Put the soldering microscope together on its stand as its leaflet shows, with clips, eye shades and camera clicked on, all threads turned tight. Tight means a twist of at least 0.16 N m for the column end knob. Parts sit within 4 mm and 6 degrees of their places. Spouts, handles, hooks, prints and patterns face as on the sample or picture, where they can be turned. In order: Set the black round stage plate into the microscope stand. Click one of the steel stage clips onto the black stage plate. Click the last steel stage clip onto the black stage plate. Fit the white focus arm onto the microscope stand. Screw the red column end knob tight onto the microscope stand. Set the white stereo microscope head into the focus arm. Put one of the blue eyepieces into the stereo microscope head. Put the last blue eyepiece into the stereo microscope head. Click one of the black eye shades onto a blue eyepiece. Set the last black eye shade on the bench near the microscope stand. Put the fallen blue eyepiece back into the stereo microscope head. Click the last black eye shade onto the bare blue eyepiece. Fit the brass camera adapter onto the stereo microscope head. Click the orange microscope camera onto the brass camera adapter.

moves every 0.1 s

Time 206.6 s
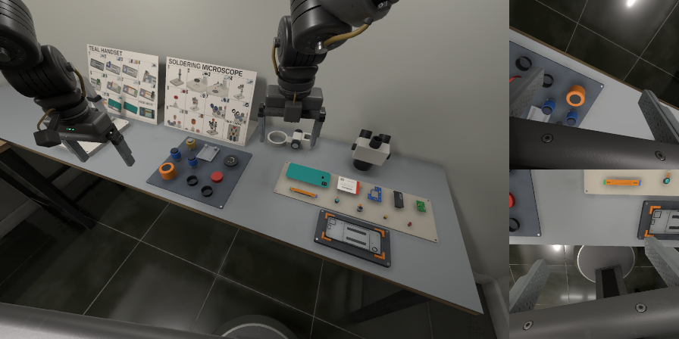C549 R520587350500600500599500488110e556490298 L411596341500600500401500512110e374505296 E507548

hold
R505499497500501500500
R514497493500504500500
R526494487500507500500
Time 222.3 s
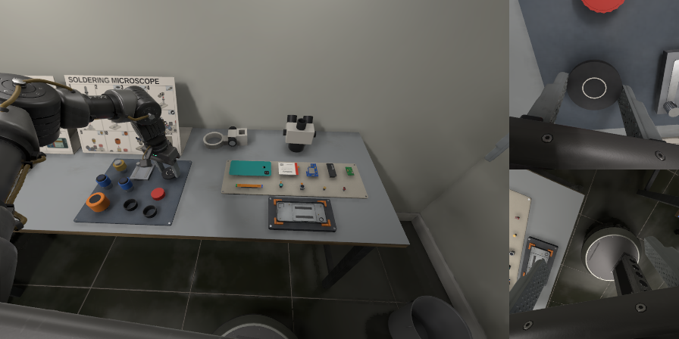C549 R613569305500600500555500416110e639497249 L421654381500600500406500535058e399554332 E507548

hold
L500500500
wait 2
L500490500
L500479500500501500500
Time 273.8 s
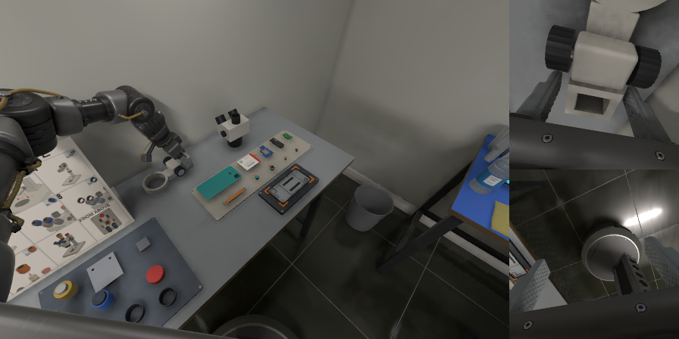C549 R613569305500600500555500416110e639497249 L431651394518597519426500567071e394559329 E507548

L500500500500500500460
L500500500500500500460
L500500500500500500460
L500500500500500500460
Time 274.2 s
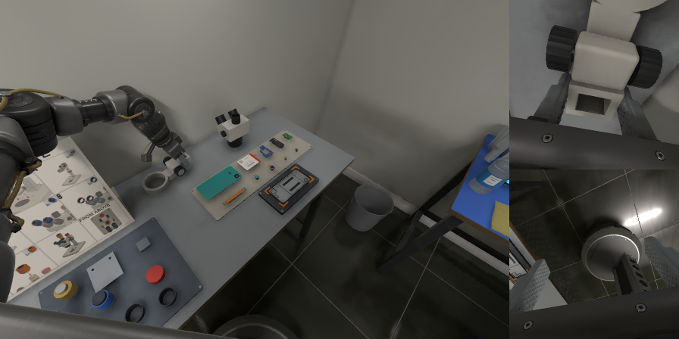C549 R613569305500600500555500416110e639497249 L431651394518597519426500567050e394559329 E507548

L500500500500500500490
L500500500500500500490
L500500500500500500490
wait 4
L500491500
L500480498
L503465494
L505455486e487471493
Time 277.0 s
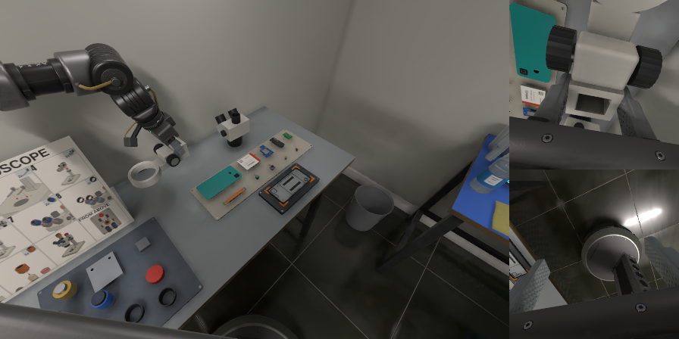C549 R613568305500600500555500416110e639497249 L437622380518596519426500567050e384542322 E507548

hold
hold
R500498499 L500497499
R500495499e501494500 L500493499e499493499
R500489499e501488500 L500487499e499487499
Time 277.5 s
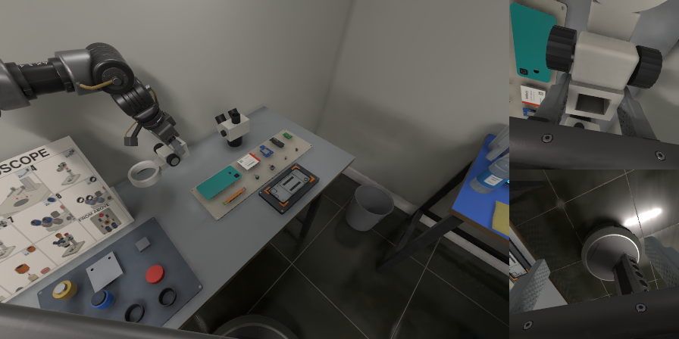C549 R613568305500600500555500416110e639497249 L437622380518597519426500567050e384542322 E507548

R500483499e501482501 L500480499e499480499
R500478499e500478500 L500475498e500476500
R501472499e499474499 L500470499e500472499
R501469499e498472499 L500467499e500471499
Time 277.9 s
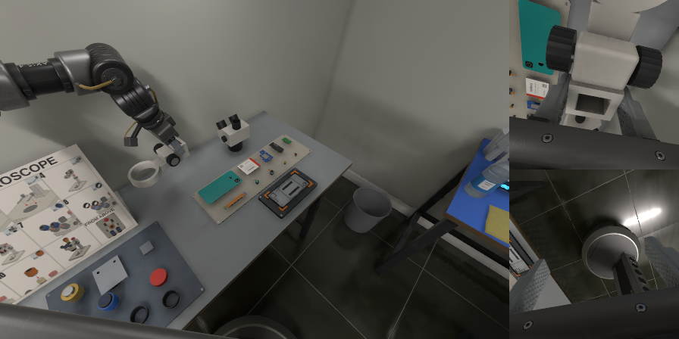C549 R612568305500600500555500416110e639496249 L437622380518596519426500567050e384540322 E507548

R500471499e499474499 L500470499e500472499
R500474499e499475500 L500472499e500474499
R500476499e500477500 L500475499e500475500
R501477499e500477500 L500475499e500475500
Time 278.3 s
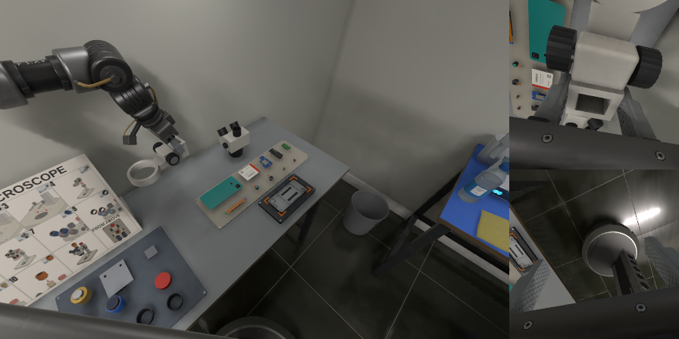C549 R613567305500600500555500416110e639495249 L437620380518597519426500567050e384540322 E507548

R500477499e500477500 L500474499e500475500
R500478499e500478500 L500475499e500476500
R500478499e500478500 L501476499e500477500
R501477499e500477500 L500476499e500476500
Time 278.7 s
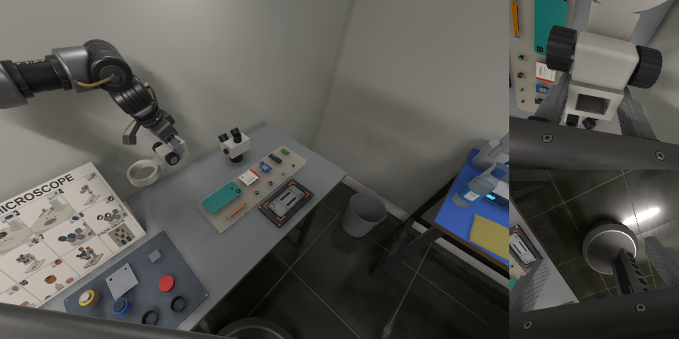C549 R613567305500600500555500416110e639496249 L436620380518597519426500567050e384541322 E507548

R501477499e500476500 L501475499e500475500
R500477499e500476500 L500474499e500474500
R500477499e501477500 L500474499e500475500
R500476499e500477500 L500474499e500475500
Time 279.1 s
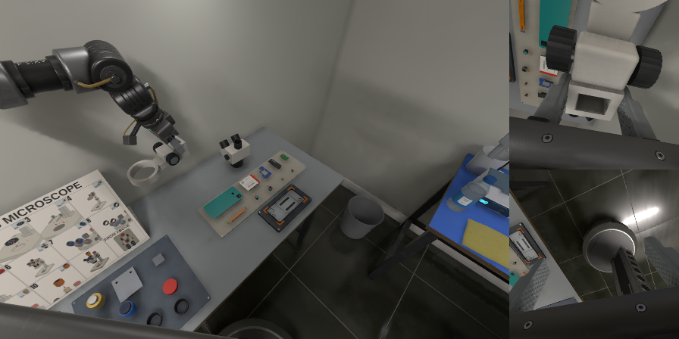C549 R613567305500600500555499416110e639495249 L437620380518597519426500567050e384540322 E507548

R500477499e501478500 L500476499e500476500
R500478499e500477500 L500476499e500475500
R501477499e500477500 L500475499e500475500
R501478499e500477500 L500475499e500476500
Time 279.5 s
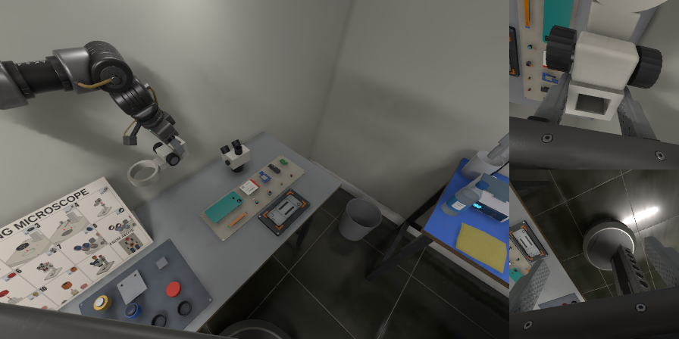C549 R613567305500600500555499416110e639496249 L437621380518596519426500567050e384541322 E507548

R500481499e502479501 L500479499e500478500
R500488499e502485501 L500485499e500483500
Re502492501 Le500491501
hold
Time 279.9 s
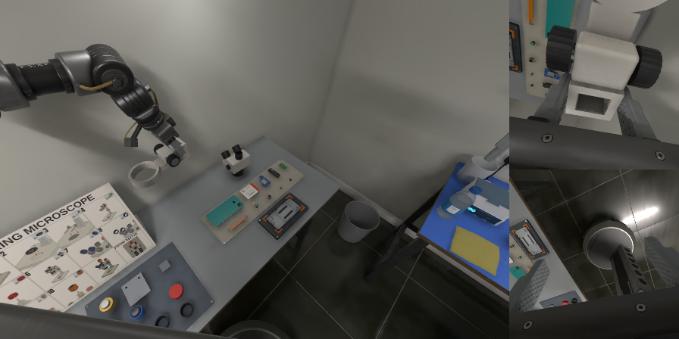C549 R613569305500600500555500416110e639497249 L437622380518596519426500567050e384542323 E507548

hold
hold
hold
hold
B500500502
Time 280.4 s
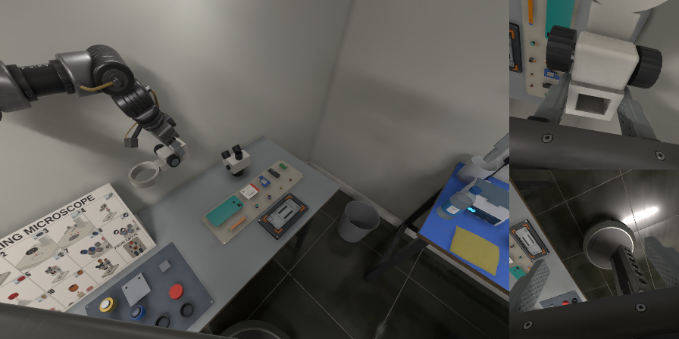C549 R613569305500600500555500416110e640497249 L437622380518597519426500567050e384542322 E507548

B500500508
B500500519
B500500530
R498498500 L498498499 B500500540
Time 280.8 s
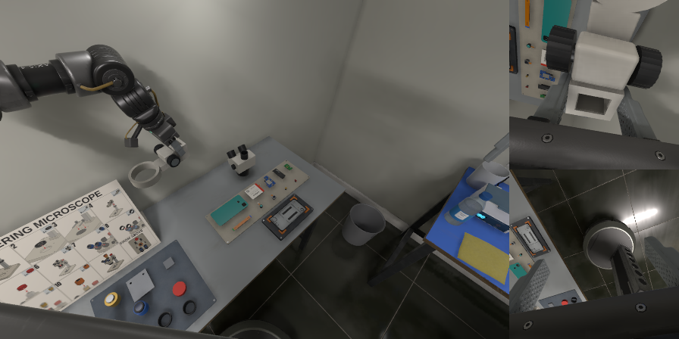C549 R612569305500600500555500416110e638497251 L436622380518597519426500567050e382542321 E507548

L497498499 B500500549
R498499500 L497498498 B500500558
B500500565
B500500571
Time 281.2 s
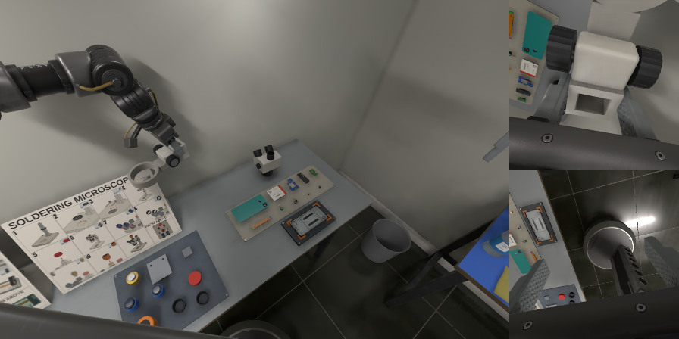C549 R612569305500600500555500416110e639497249 L436622380518597519426500567050e384542322 E507548

R500499499 B500500576
L499497498 B500500581
R499499499 L499497498500499500500 B500500584
B500500586
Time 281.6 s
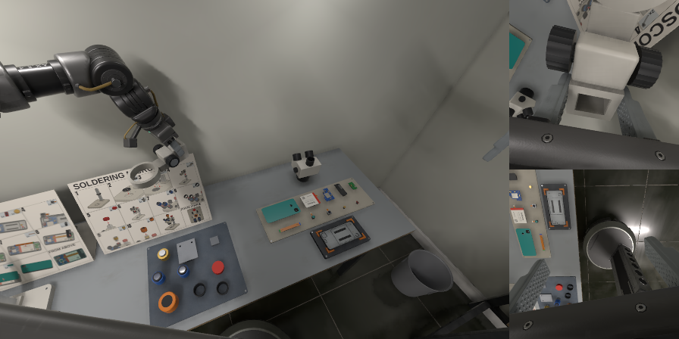C549 R612569305500600500555500416110e638497253 L436622380518597519426500567050e380542318 E507548

R499499499 B500500587
B500500586
B500500584
B500500581
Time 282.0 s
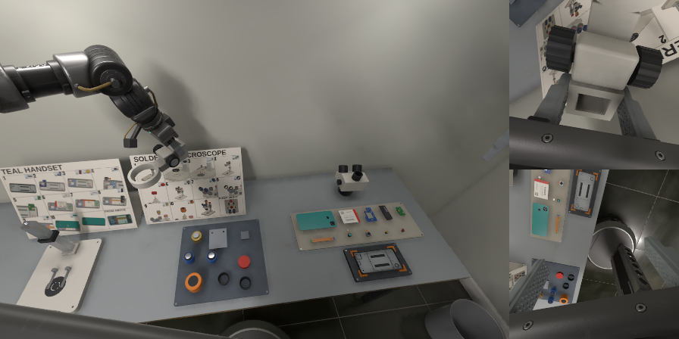C549 R612569305500600499555499416110e639497249 L436622380518596520425500566050e383543322 E507548

B500500575
B500500570
R501500498 B500500563
B500500555
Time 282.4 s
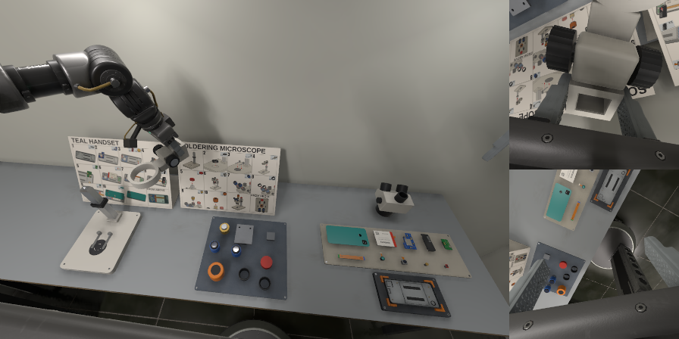C549 R612569305500600499555499416110e639497252 L436622380518596520425501566050e381543319 E507548

R502500498 L501497499 B500500546
B500500537
R502500498 L502497499 B500500527
R502500498 L503498499 B500500517
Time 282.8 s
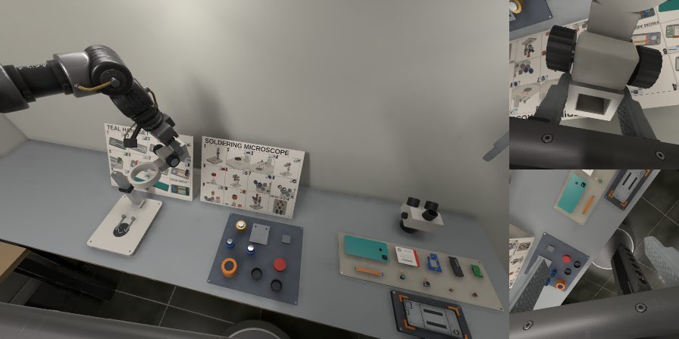C549 R612569305500600499555499416110e640497249 L436622380518596520425501566050e384543322 E507548

R502500497 L503498500499501501500
hold
hold
hold
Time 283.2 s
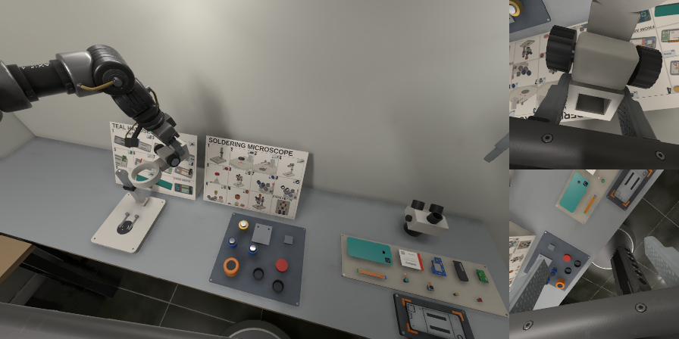C549 R613569305500600500555499416110e639497249 L437622380518597519426501567050e384543323 E507548

hold
hold
L490500499499498501500
L479502499499495501500
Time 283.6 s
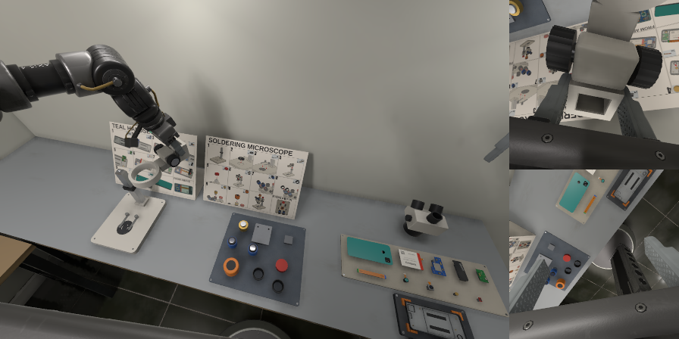C549 R613569305500600500555500416110e640497249 L436623380518597519425500566050e384543322 E507548

L465505499499492501500
L455506499500490500500
L447508499500488501500
L444508499499488501500
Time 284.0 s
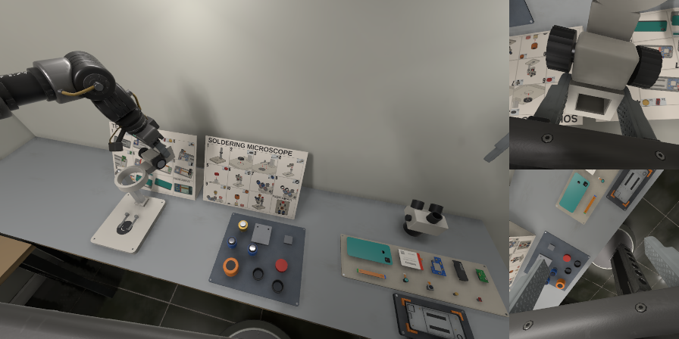C549 R613569305500600500555500416110e639497249 L420626380515597521418500557050e376545317 E507548

L444507499499488501500e478505481
L444505499499488500500e480502481
L445504499500487501500e482502482
L445503499500487501500e485502484
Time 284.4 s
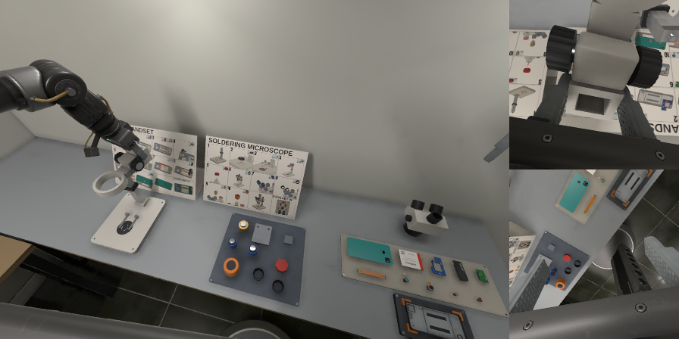C549 R613569305500600500555499416110e640497249 L399629380511597523410501543050e368547310 E507548

L447502500500488501500e487502486
L449502499500488500500e489503488
L457504499500490500500e491504490
L466507499500492501500e495506494
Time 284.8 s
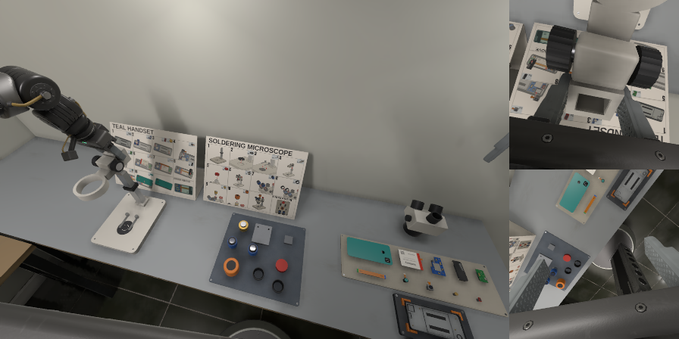C549 R613569305500600500555500416110e640497249 L382631381508597525405500530050e364549304 E507548

L481512499499495501500e498506499
Re500499500 L492512500e501505501
L499509499499499500500e500502502
hold
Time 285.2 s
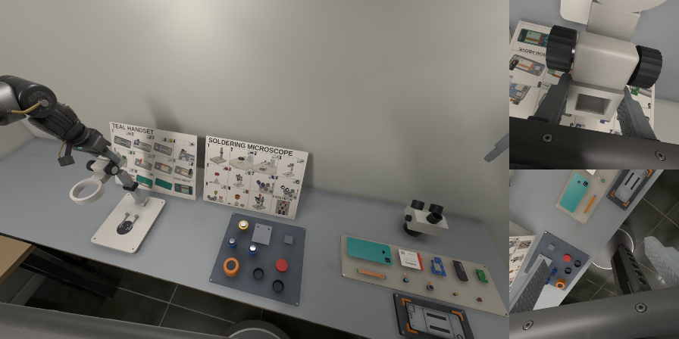C549 R613569305500600500555500416110e640497249 L375636381506597525403500524050e363551304 E507548

hold
hold
hold
L501497499
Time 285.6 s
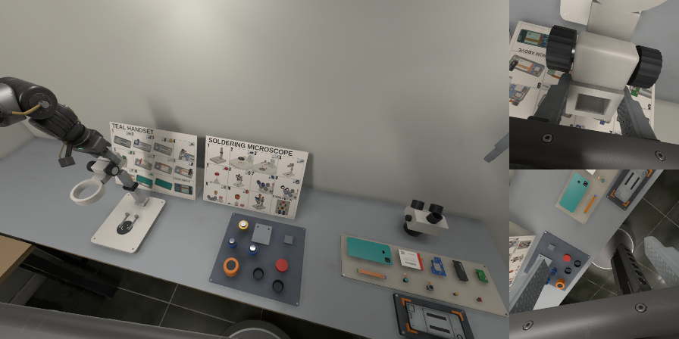C549 R613569305500600500555500416110e640497249 L374636380506596525403500524050e363551304 E507548

L502501499
L502509499
L502514499
L501514499
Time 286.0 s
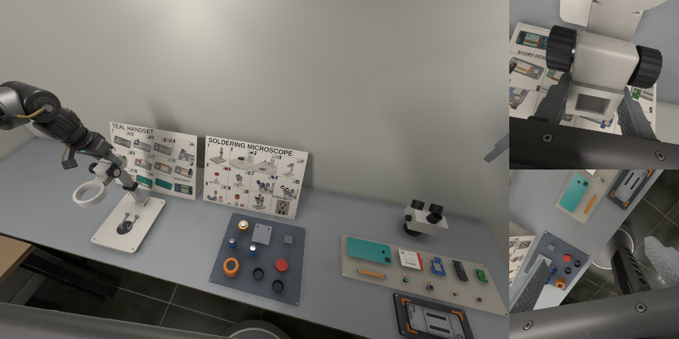C549 R613569305500600500555500416110e639497249 L375640380506597525403500524050e364553305 E507548

L501511499
L501509498
L501505499
L501501499
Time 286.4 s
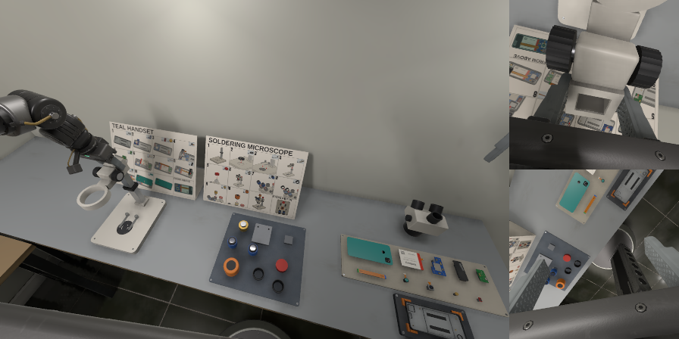C549 R613569305500600500555499416110e640497249 L375644380506597525403500524050e364555305 E507548

hold
hold
L500498499500499500500
hold
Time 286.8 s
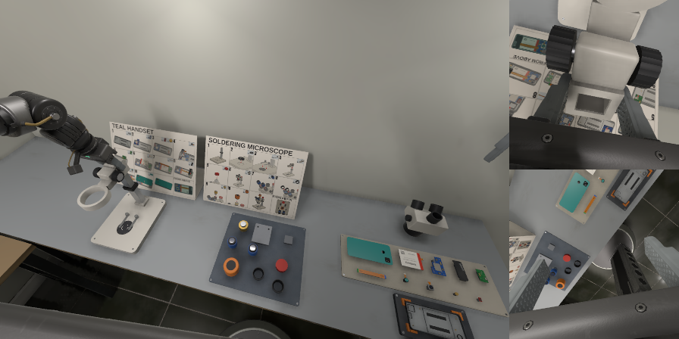C549 R613569305500600500555500416110e640497249 L375644380506597525403500524050e364555305 E507548

hold
L501505500
L501513500
L500522500
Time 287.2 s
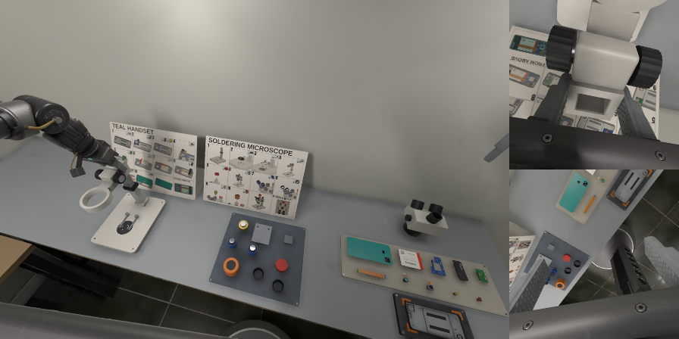C549 R613569305500600500555500416110e639497249 L375647381506596526403500523050e364557306 E507548

L500524500
L500525500
L500524500
L500522499
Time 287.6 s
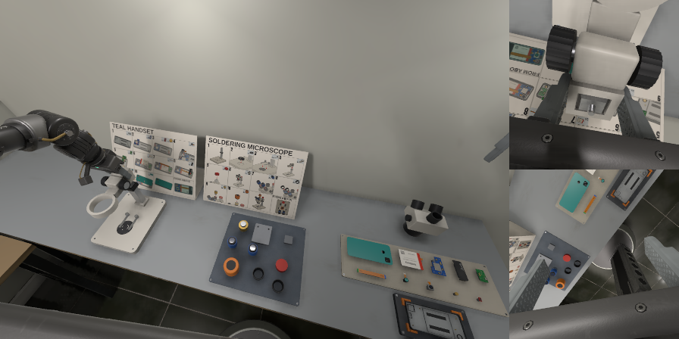C549 R613569305500600500555500416110e640497249 L375657381507596526403500523050e366562307 E507548

L500519499e506507505
L500515499
L500509500
hold
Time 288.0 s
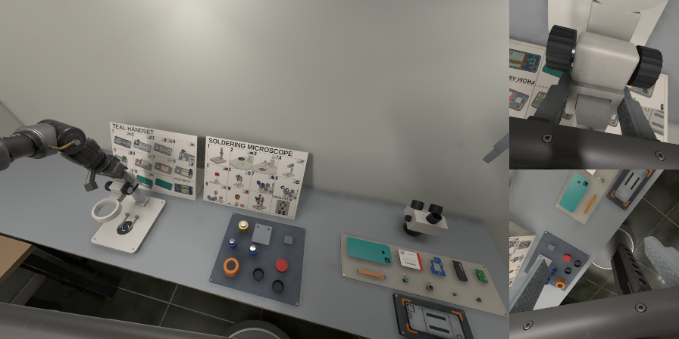C549 R613569305500600500555500416110e640498249 L375664380507596526403500523050e368565308 E507548

hold
hold
hold
L501499499
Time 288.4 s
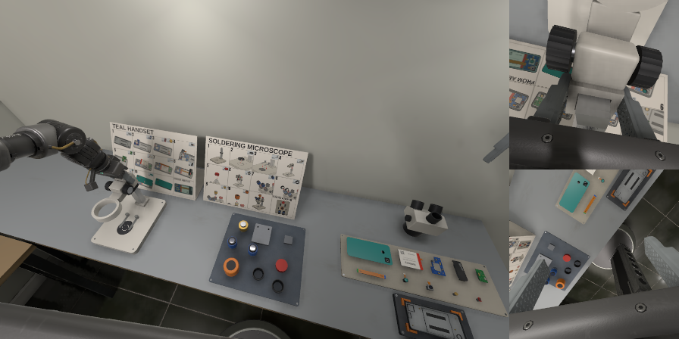C549 R613569305500600500555500416110e640498249 L375664381506596526403500523050e368566309 E507548

L501500499500500500514
hold
hold
hold
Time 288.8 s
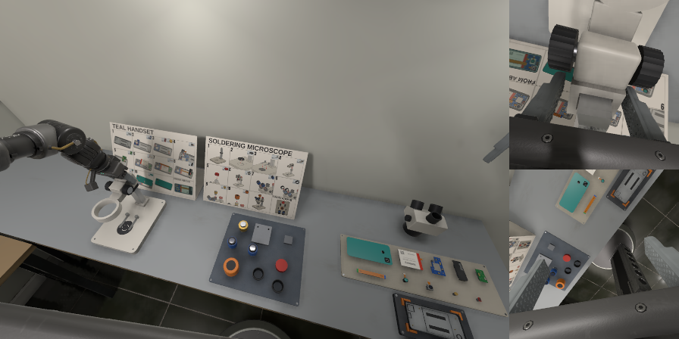C549 R613569305500600500555500416110e640498249 L375664381506596526403500523064e367566309 E507548

hold
hold
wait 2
L499500500
hold
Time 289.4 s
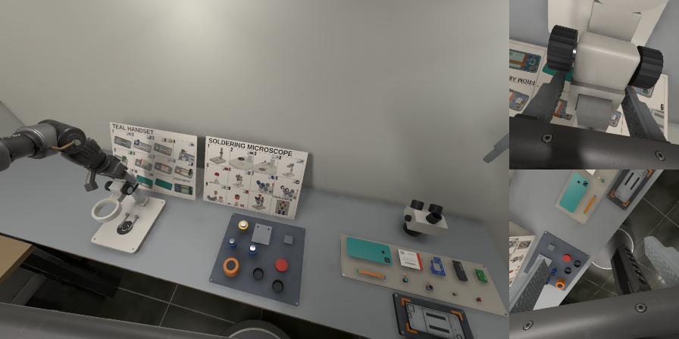C549 R613569305500600500555500416110e640498249 L375664380506596526403500523064e368566309 E507548

hold
hold
L500489500
L500477500500500500495
L501462499500501500500
